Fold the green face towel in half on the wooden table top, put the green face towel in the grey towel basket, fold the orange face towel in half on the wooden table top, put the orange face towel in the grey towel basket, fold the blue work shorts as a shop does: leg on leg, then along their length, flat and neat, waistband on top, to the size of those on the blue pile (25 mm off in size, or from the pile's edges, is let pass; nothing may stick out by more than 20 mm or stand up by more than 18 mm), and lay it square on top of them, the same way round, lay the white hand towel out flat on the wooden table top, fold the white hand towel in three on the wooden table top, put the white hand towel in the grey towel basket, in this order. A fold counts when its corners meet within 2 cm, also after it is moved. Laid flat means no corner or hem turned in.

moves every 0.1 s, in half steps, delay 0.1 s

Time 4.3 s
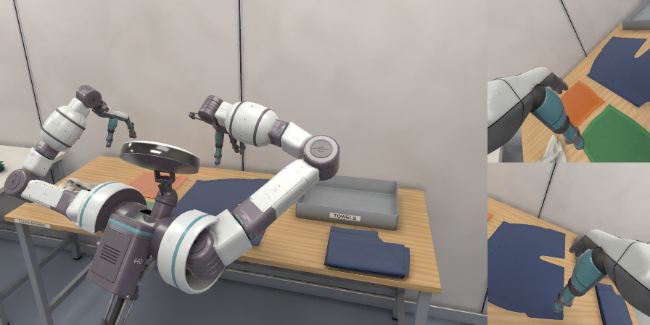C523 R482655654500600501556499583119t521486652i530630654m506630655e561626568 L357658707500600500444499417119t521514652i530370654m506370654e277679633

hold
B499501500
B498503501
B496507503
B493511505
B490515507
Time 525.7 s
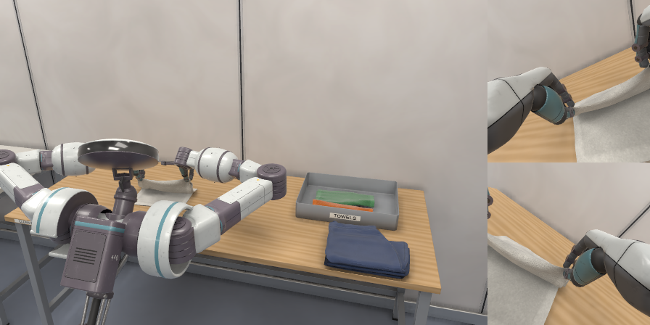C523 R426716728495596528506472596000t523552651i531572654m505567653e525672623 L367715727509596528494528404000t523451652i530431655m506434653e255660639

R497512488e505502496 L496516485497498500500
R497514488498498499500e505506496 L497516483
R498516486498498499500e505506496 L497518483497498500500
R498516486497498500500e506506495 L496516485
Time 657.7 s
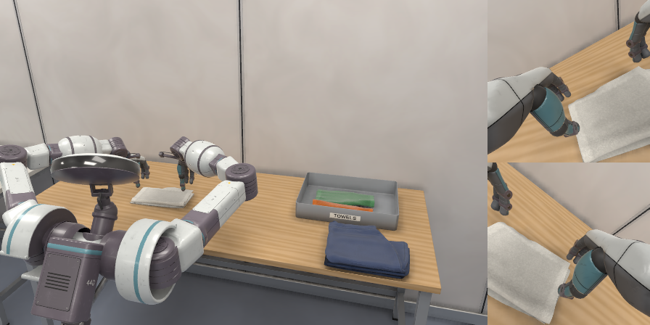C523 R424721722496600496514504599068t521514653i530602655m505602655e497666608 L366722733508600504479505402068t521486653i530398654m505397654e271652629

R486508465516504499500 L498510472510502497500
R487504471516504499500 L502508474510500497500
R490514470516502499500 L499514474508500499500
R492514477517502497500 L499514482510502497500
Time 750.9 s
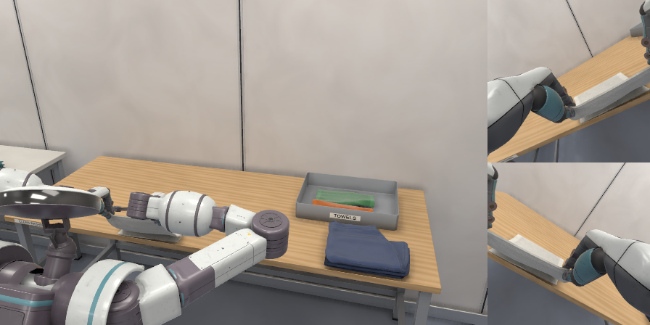C523 R417703609505593537522463590000t522546654i529564655m506563654e518671529 L361706623514593535477538410000t522453654i531437655m506439654e237636556

R498500496
hold
L501500498
hold
hold
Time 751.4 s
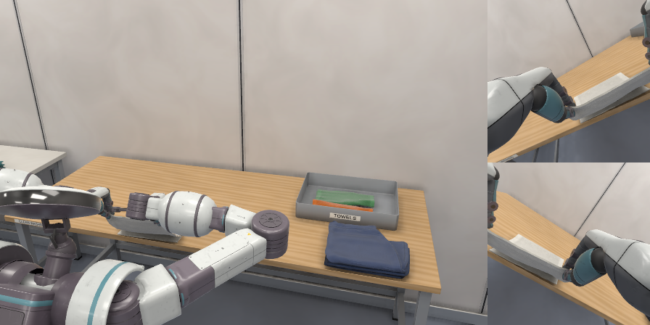C523 R417703608505593537522463590000t522546654i529564655m506563654e518671529 L361706623514593535477538410000t522453654i531437655m506439654e237637556

hold
R502498507 L501498506497500500500
R503496512497500500500e500492500 L503496512
R506494519493500502500e497484500 L506494519494498501500
R507494525490500503500e499490502 L505494524492500501500
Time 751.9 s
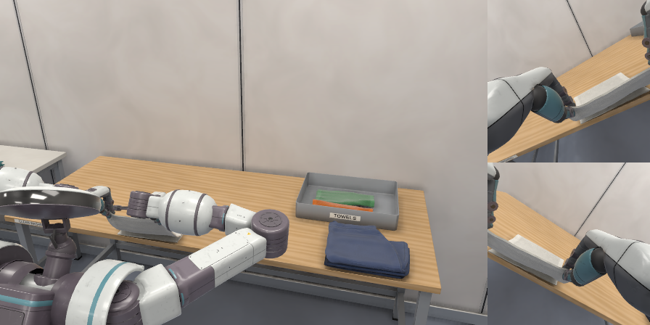C523 R417703610505593536522464591000t522546654i529564655m506563654e518671529 L361705624514593534477536410000t522453654i531437655m506439654e237636556

R509494529490500503500e495492504 L507492528490500503500
R508494530490500503500e492496507 L507492528490500503500
R508492530490500503500e496494505 L507492528490500503500
R507494528490500503500 L507494528489500502500
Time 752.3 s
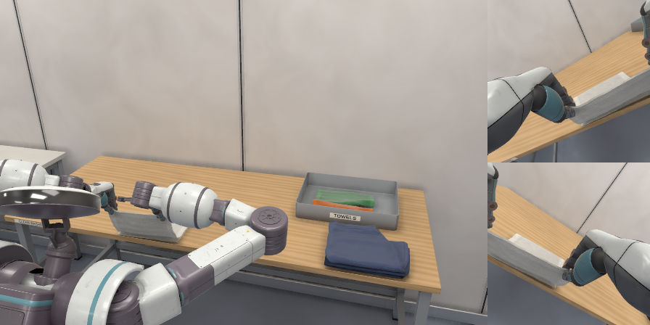C523 R418701616503596529523471593000t522546654i529564655m506563654e517669530 L362704630512596527477529407000t522453654i531437655m506439654e241632558

R506492529490500503500 L507494528489500502500
R508492530489500502500 L507494528488500503500
R508494530486500502500 L508492530488500503500
R508494530485500504500 L509492531485500504500
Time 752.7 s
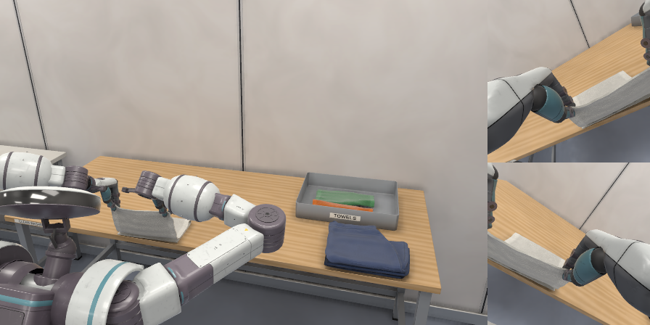C523 R420700621502598521524480595000t522546654i529564655m506563654e516668531 L364703635510598519477520405000t522453654i531437655m506439654e245628560

R508496530485500504500 L508494530485500504500
R507496528486500505500 L507498528486500505500
R507502525489500505500e491492509 L507504525488500503500
R506510522490500503500 L507508525489500502500
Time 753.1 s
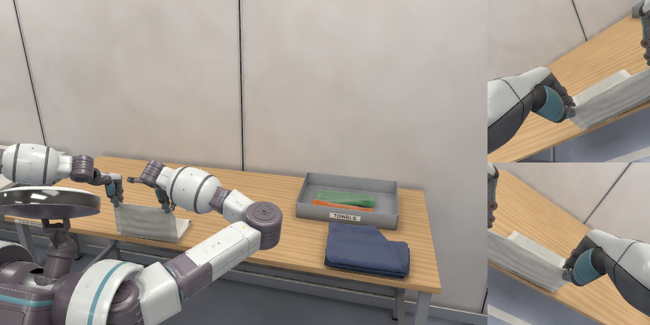C523 R421699627499600510524491597000t522546654i529564655m506563654e513667534 L365702641507599508476510403000t522453654i531437655m506439654e252623563

R506516522490500503500 L505514524492500501500
R506522522490500503500 L505520521492500501500
R505524521492500501500 L506526519490500503500
R505526521492500501500 L506526522490500503500
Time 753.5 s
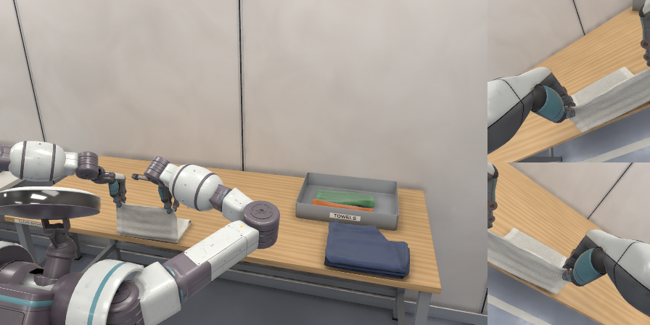C523 R422703631497600503524498597000t522546654i529564655m506563654e512667536 L366705645506600501476502403000t522453654i531437655m506439654e256623566

R505524521492500501500 L505524521490500503500
R506522519492500504500 L505524521492500501500
R505520521493500502500 L505520521493500502500
R505520521493500502500 L505520521493500502500
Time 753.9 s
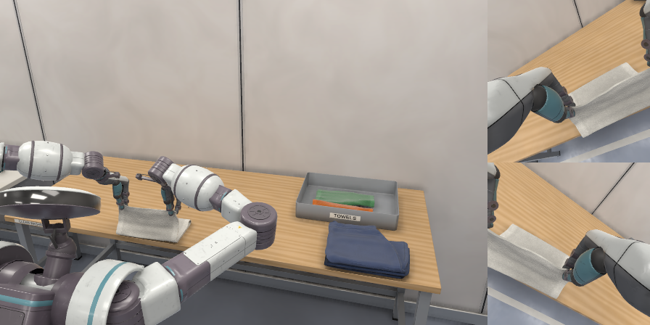C523 R423708635495600496524505597000t522546654i529564655m506563654e510670539 L367711649504600494476495403000t522453654i531437655m506439654e261624570

R503520520493500502500 L507520520494500501500
R505520521494500501500 L506520522494500501500
R506520522494500501500e491502509 L505520521493500502500
R507520520493500502500 L505520521493500502500
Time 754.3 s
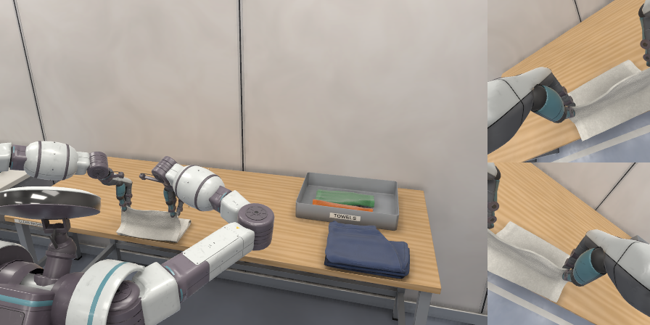C523 R424712639494599492524509597000t522546654i529564655m506563654e507672541 L368715653503599490476490403000t522453654i531437655m506439654e265625574

R507520520493500502500 L506520519494500501500
R505522521494500501500 L506520519494498501500
R503520520494500501500 L505518521494500501500
R504516515494500501500 L504516518494500501500
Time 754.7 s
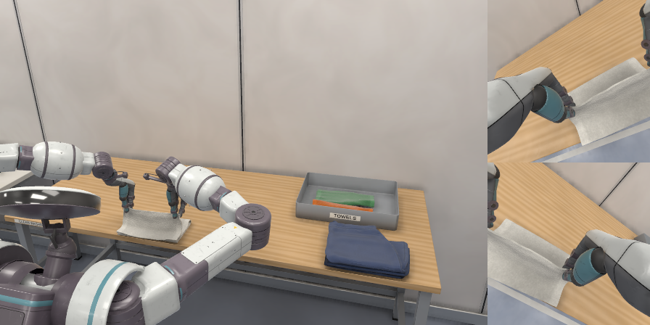C523 R425717644493599487524515596000t522546654i529564655m506563654e505673543 L369719657502599485476486404000t522453654i531437655m506439654e270627578

R503510512 L503512512
R501506508499500502500 L502506507497500500500
R500504503 L500504503
R500502500500500500500
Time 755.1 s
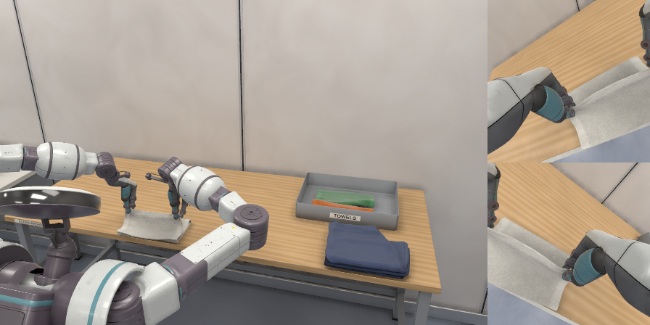C523 R426719646492598484524517596000t522546654i529564655m506563654e503675545 L370721660501598482476483404000t522453654i531437655m506439654e272629580

hold
hold
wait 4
R502502504497500500500 L500502503
R501504508 L501504508497500500500e504512508
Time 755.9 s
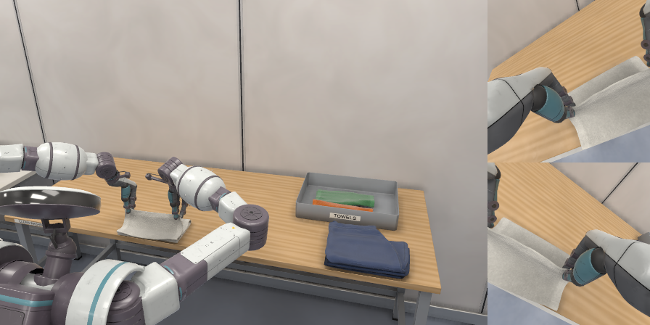C523 R426719646492598484524517596000t522546654i529564655m506563654e503675545 L370721660501598482476483404000t522453654i531437655m506439654e272629580

R502510514494500501500 L503508512494500501500e505518511
R503514517494500501500 L502512514493500502500e507526515
R506514519493500502500 L504512515493500502500e507526515
R504512518493500502500 L504512515494500501500e508526516
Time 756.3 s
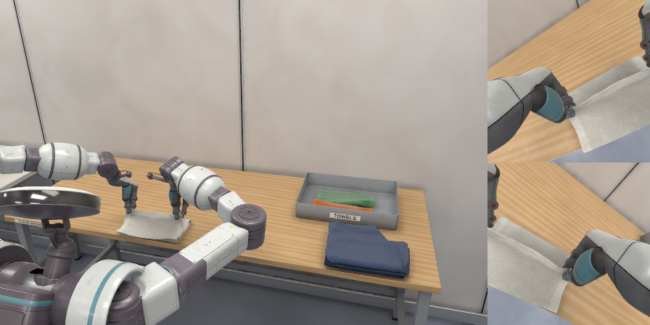C523 R426721648492598481524520595000t522546654i529564655m506563654e501675547 L370723661500598479476480405000t522453654i531437655m506439654e273632582

R504510518494500501500 L504510515494500501500e511518513
R504514515494500501500 L502512514494500501500e515516513
R505514516494500501500 L502514514493500502500
R504512518496500502500 L504512515493500502500
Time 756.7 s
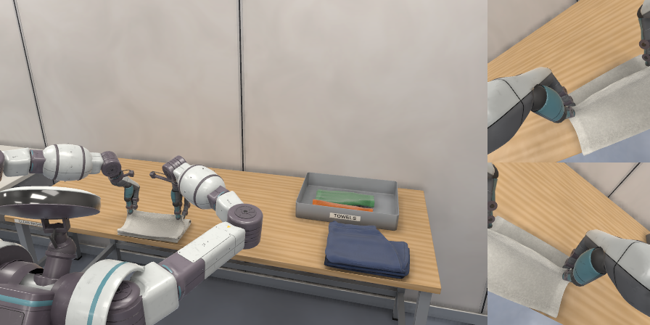C523 R427723651491597476523525594000t522546654i529564655m506563654e498676549 L371725664499597475476475406000t522453654i531437655m506439654e276637585

R503512520496500502500 L504512515494500501500
R504512518494500501500 L502512514494500501500
R504512518494500501500 L502512514494500501500e517520515
R503512517494500501500 L504512515496500502500e514526515
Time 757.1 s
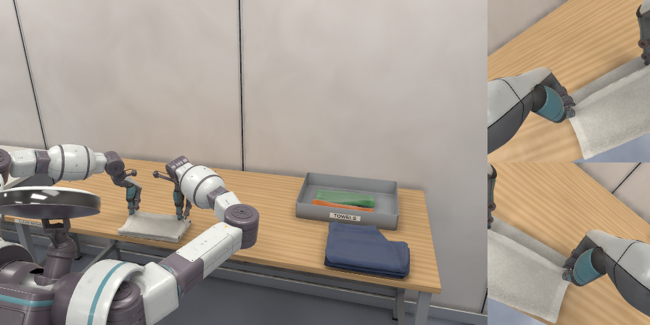C523 R428726655489596473523529593000t522546654i529564655m506563654e495678551 L371728667498595470477471407000t522453654i531437655m506439654e279639588

R504512515494500501500 L504510515496500502500e511526513
R504510515494500501500 L502508511496500502500e511524513
R503508510 L501508508496500502500
R500504507 L500504507497500500500
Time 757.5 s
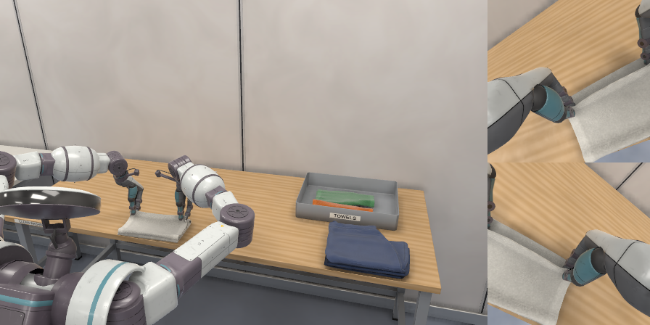C523 R429728658489594468523533592000t522546654i529564655m506563654e492679554 L372730670497594467477467408000t522453654i531437655m506439654e282644590

R500502503500500500500 L500502503
hold
hold
hold
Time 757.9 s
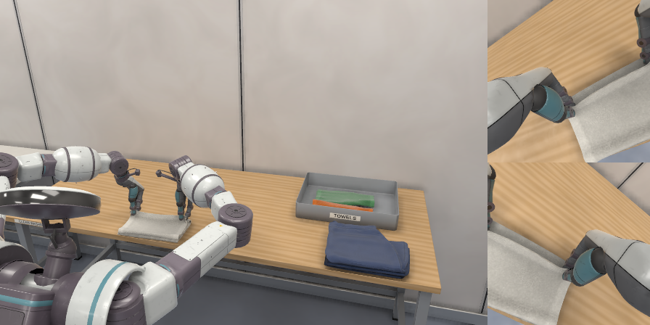C523 R429729659489594468523534591000t522546654i529564655m506563654e491679555 L372730671497594466477466409000t522453654i531437655m506439654e283645591

R502500501 L501500506
L500500510i498515494
R500500503506500499500t501516495i500490496m500498499 L500500510506500499500t501484495i498510496m500501499
R500498503511500498500t500509498i500497498m500501500 L499498504512500497500t500491497i499504498m500499500
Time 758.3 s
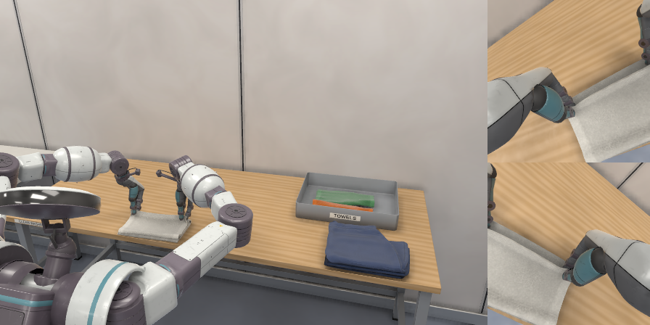C523 R429729659489594468523534591000t522546654i529564655m506563654e491679555 L372730672497594466477466409000t522453654i530436655m506439654e283646591

R502498501515500496500t500501499i500508500m500507500e519494487 L499496502515498496500t500500499i500493501m500493501
R502496501515500496500t499503499i500501499m500503500 L499494502515498496500t500497499i500500499m500496501
R502496501515500496500t499499499i500503498m500506500 L500496503515500496500t500501499i500498498m500493500
R502498504515500496500m500502501 L500498503515500496500t501500500i500500498m500496500
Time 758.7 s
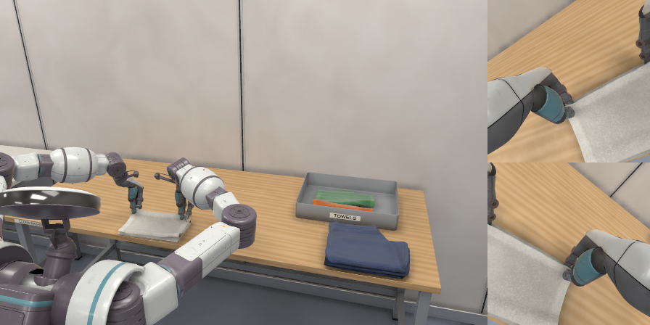C523 R429728660491597478523523594000t521548653i530569655m506568654e494678552 L372730673499597476477477405000t521452653i530432656m506434655e280644590

R502500507512500497500t500495500i500505499m500505501 L501500506512500497500t500504500i500496498m500493500
R503500510510500497500t500497500i500503500m500502500 L501500508510500497500i500497499m500498500
R502500511508500499500t500495501i500504501m500504500 L503500510507500498500t500506500i500494499m500496500
R502500511508500499500t500498500i500501501m500502500 L505500511507500498500t500503500i500498501m500499500
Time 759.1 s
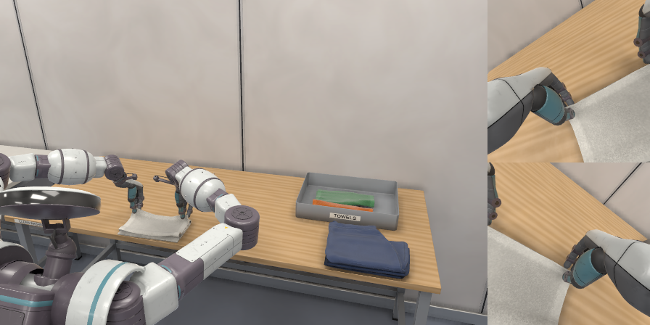C523 R430728662493599486524515596008t521544653i530573654m505572655e496679551 L372730675501599484476485404006t521455653i530429653m506428654e277643588

R505500511507500498500t500495500i500504501m500505500 L503500512508500499500t500505500i500495501m500495500
R505500511507500498500t500499500i500501500m500501500 L503500512508500499500t500502500i500498501m500497500
R503500510507500500500t500496500i500504500m500504500 L503500512507500498500t500505500i500495500m500495500
R503498510507500500500t500499500i500501500m500501500 L503498510507500498500t500501500i500499500m500499500
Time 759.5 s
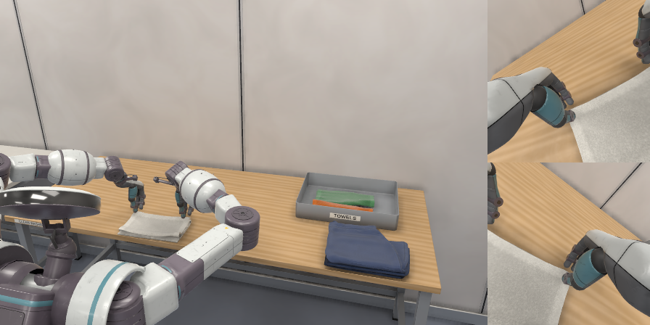C523 R431728665495599492524510597015t521541653i530576655m505576655e497679550 L373729678503599490476491403015t521460653i530424654m506424654e277643588

R502490504507500498500t500496500i500504500m500504500 L499490504508500499500t500504500i500496500m500496500
R498480499507500498500t501499500i500501500m500501500 L498478499508500499500t500502500i500499500m500499500
R498470496508500499500t501496500i500504500m500504500e511482491 L499472494507500498500t500505500i500495500m500495500
R498472496508500499500t500493500i500506500m500506500 L499470494507500498500t501507500i500493500m500493500
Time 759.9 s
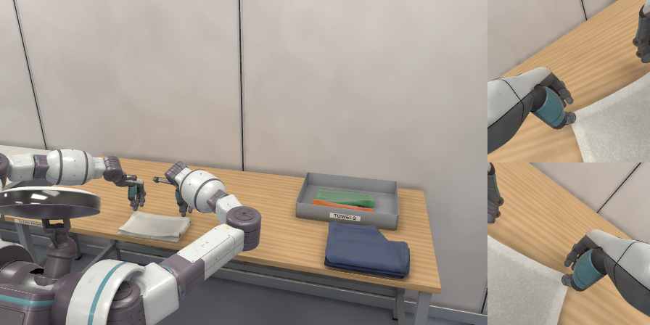C523 R431725666495600497524504597021t521538653i530579655m505579655e498679550 L373727679504600495476496403022t521463653i530421654m506421654e276642587

R500482497t500491500i500509500m500509500 L500482497t501508500i500492500m500491500
Lm500494500
L499502502500500500500
hold
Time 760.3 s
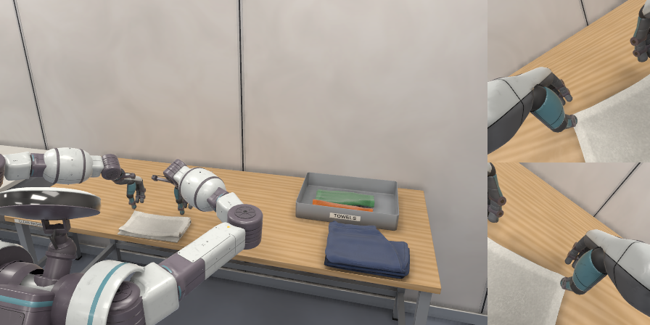C523 R431722665496600500524501597036t521530653i530586655m505587655e499677549 L373724678505600497476499403037t522470653i530413654m506413654e275641586

R500500497 Lt500501500i500499500
R498496489t500499500 L498496489t500501500
R497492478503502500500 L495492479503500500500t500502500i500498500m500499500
R493488462t500498500i500501500m500501500 L492488467
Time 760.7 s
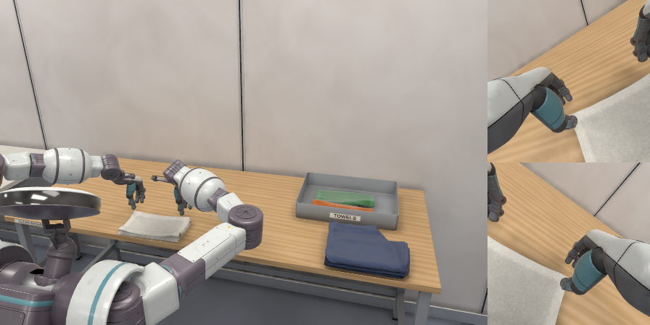C523 R431722664496600500524501597039t521529653i530588655m505588655e499677548 L373723677505600498476499403039t522472653i530412654m506412654e274640586

R489486450504502498500 L490486456503502500500t500502500m500498500
R487488446t500498500i500502500m500502500 L489488450504502498500
R489490447504500498500i500501500e524492478 L489490450504502498500t500502500i500499500m500498500
R487494446504500498500t500498500i500502500m500502500e524492478 L491494451506502499500e463500480
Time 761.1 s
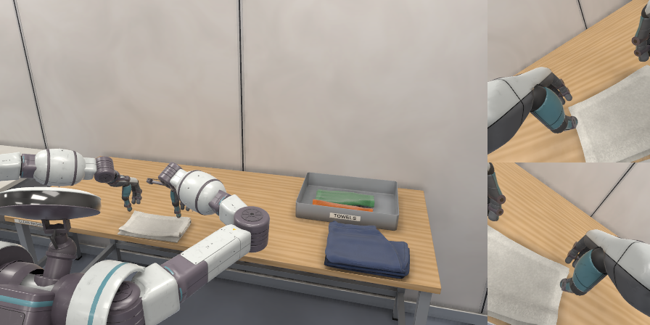C523 R429719654497600503525498597042t521527653i530589655m505589655e504676544 L371721668506600501475503403043t521473653i530410654m506410654e268638582

R487498443506502499500e526496474 L489498450506502499500t500502500i500498500
R484502441508502499500t500497500i500502500m500502500e521502478 L488502445508502499500m500499500
R483502438510502497500t500499500e522502477 L488502442510502497500t500502500i500498500m500498500
R483502435511500495500t500498500i500502500m500502500e522504477 L489504440512502497500t500502500
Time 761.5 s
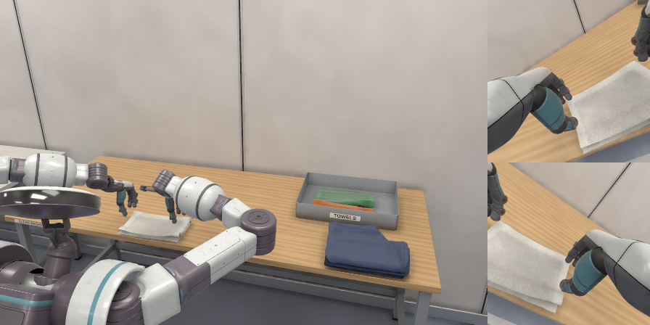C523 R426719644498600508526493596045t521525653i530591655m505591655e509676539 L369720659507600506474507404046t521475653i530409654m505409655e260638577

R483506435511500495500i500501500e521506478 L490508443512502497500
R486508445512502497500t501497500i500502500m501502500e515506483 L492508450512502497500t500502500i500498500m500498500
R487510456512502497500 L492508460511500495500
R492514470514502495500 L494514471514500495500
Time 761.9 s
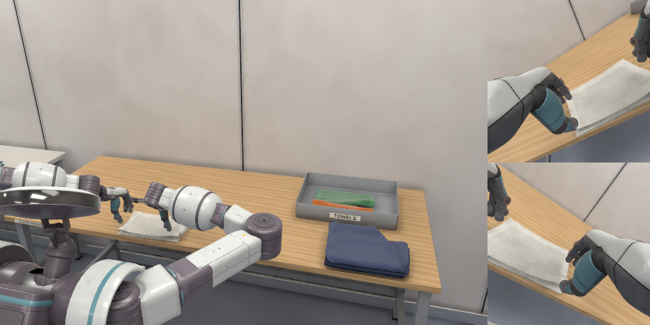C523 R423719631501598517527483595049t521523653i530592655m505593655e514677534 L367721647510598515473517405049t521477653i530407654m505407655e251642572

R494516478519500494500 L496518482519500494500
R496524485522500494500 L497526488524500495500
R498534486523500492500 L497532488525500493500
R500536490522500494500e506526492 L498536489522500494500
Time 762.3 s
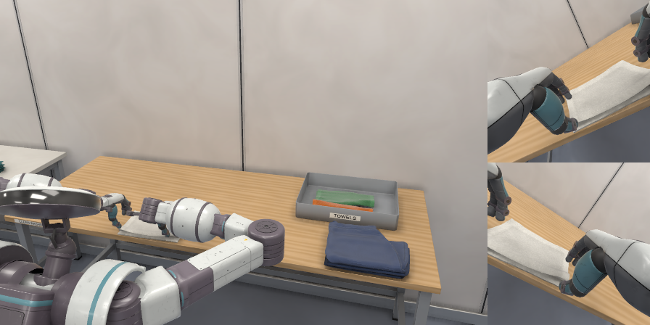C523 R422724626505594532526467591052t522522653i530594655m506594655e516681532 L367725643514594530474533409052t521478653i530406654m505406655e246648570

R499534492521500495500 L498536493519500494500
R499526494515500496500 L500528497516500495500
R500522497511500495500 L500522497512500497500
hold
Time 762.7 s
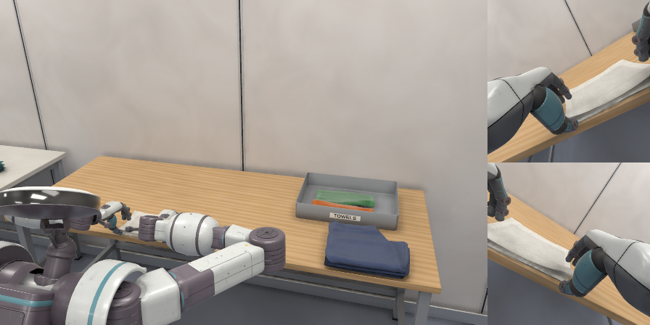C523 R422729625508590544525456586052t522522653i530594655m506594655e517687531 L366731642517589542476545414052t521478653i530406654m505406655e244657571

hold
hold
hold
R500506497
R500512493
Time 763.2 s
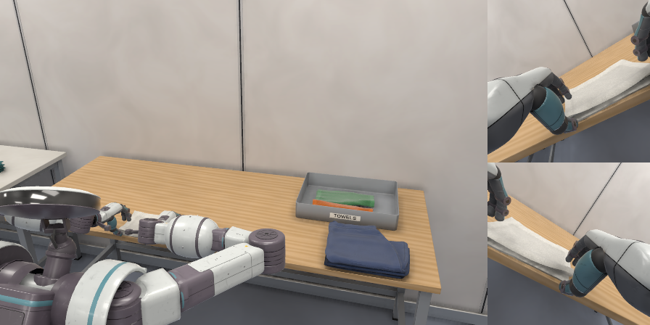C523 R422730625510588546524453585052t522522653i530594655m506594655e516688531 L367732642518588544476547415052t521478653i530406654m505406655e244658571

R499512492
R499508492
R498506493
R499506494
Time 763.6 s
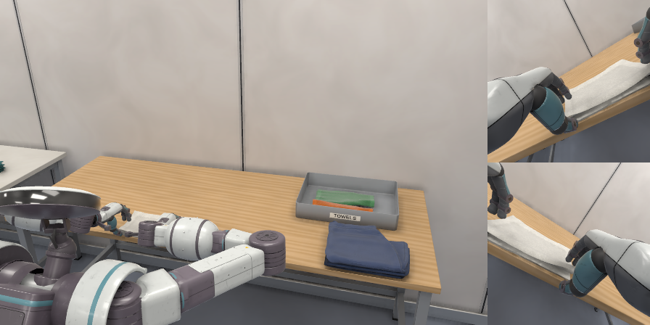C523 R421732624509588546524453585052t522522653i530594655m506594655e517689530 L367732642518588544476547415052t521478653i530406654m505406655e244658571

R499506494
R498506493
R498504493
R498502493
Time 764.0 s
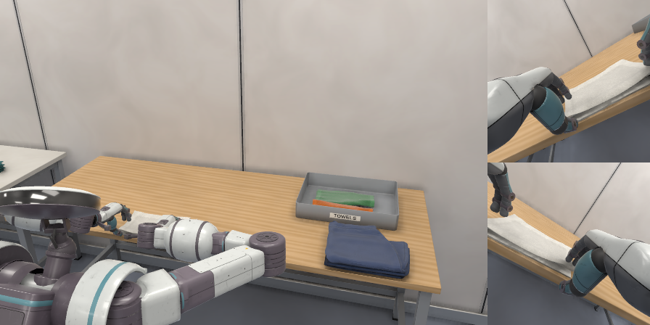C523 R421734623509588546524453585052t522522653i530594655m506594655e517690530 L367732642518588544476547415052t521478653i530406654m505406655e244658571

R498502493
R498504493e499496502
hold
hold
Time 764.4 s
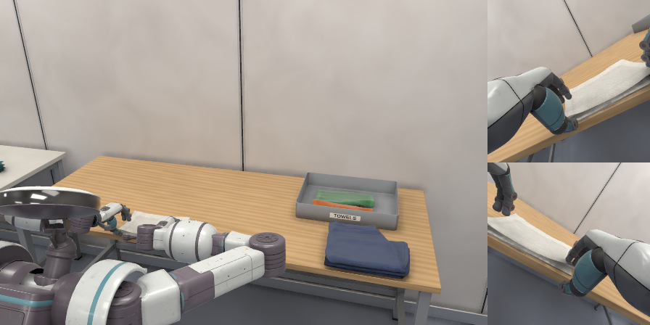C523 R421734621510588546524453585052t522522653i530594655m506594655e517690530 L367732642518588544476547415052t521478653i530406654m505406655e244658571

hold
hold
R502494507510500497500t500498500i500502500m500502500 L500508500504500498500
R505488514518500496500t500499500i500501500m500501500 L501514498510500497500i500501500m500501500
R504496518t500498500i500503500m500503500 L500518497512500497500
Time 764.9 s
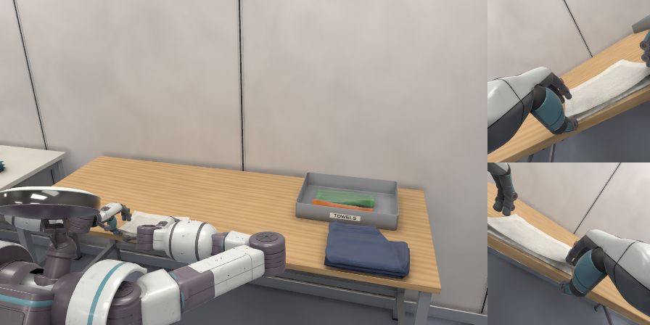C523 R421734622510587548524451584052t522522653i530594655m506594655e517690530 L367732642518588545476548416052t521478653i530406654m505406655e244659571

R505504521503500500500t500499500i500501500m500501500 L500514497512500497500t500499500m500502500
R506508522497500500500t500497500i500503500m500503500 L500516497512500497500t501497500m500501500
R507510520494500501500t499500500i499500500m500499500e498494503 L500514497511500495500t501493500i500503500m500502500
R503512512t500501500e498496503 L501516496507500498500t500498500i500502500
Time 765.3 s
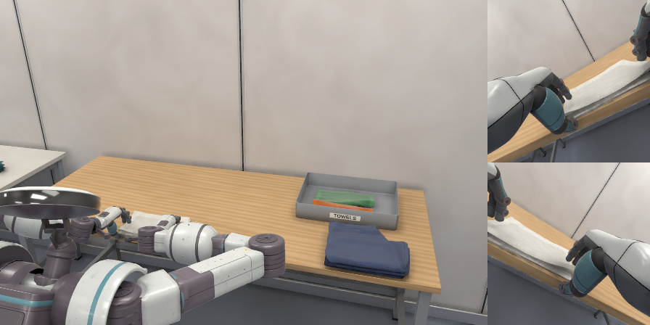C523 R422734626511585552523447582056t521520653i530596655m506597655e516692530 L367735642520583552477556420050t521477653i530407654m505407655e243664572

R500512503500500500500t500502500i500498500e500502500 L500514497t500498500m500502500
R500514497t500502500e501510498 L500514497503500500500t500496500i500503500m500503500
R500514497t501507499i500495499m500497499e501508498 L500512497t500494499m500503499
R500512497499500502500t500503500i500497500m500496500 L500510497500500500500t500493499i500504499m500503499
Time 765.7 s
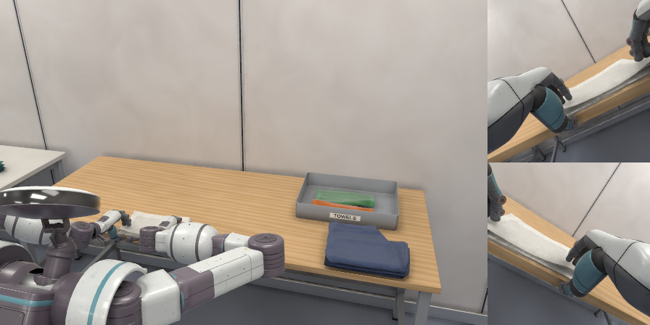C523 R422736627511586551524448582054t521521653i530595655m506596655e516692531 L367738641521581555478559422044t522473653i530409654m506409655e244667572

R500506497496500502500t500502500i500498500m500498500 L500506500496500502500t500496500i500503500m500503500
R501506498494500501500t500506500i500495500m500497500 L500506500493500502500t500497500
R500506500494500501500t500501500i500498500 L502504501493500502500
Rt500503499i500497499 Lt500497500i500503500m500503500
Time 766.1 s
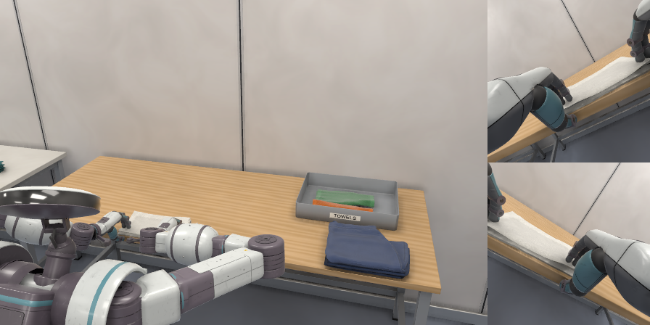C523 R422738627510587549524450583047t522525653i530592655m506593655e516692530 L367740641520582553477557421035t522468653i530413654m506412654e244667573

Rt500508499i500493499m500494499 Lt500503500i500501500m500501500
Rt500499501i500499500m499498500
Lt500504501m501501500
Rt500495501i500502501 L500504500498500499500t500502501
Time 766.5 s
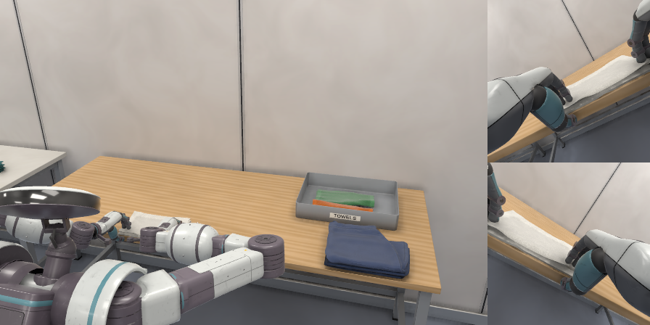C523 R422739627510587548524451584039t522530653i530588654m506590654e516692531 L367740641520583552477556420036t521470653i530414654m505413655e244666573

Rt499500500i500500501m500498500 Lt500499500m500502499
R500504497t500504499i500499500m500499500 L500502497501500498500t500497499i500501500
R500504493500500500500t500502500i500498500 L499502494506500499500t500493498i500504499m500503499
R499504492506500499500t500503500i500496500m500496500 L498504493510500497500t500497500i500502500m500503500
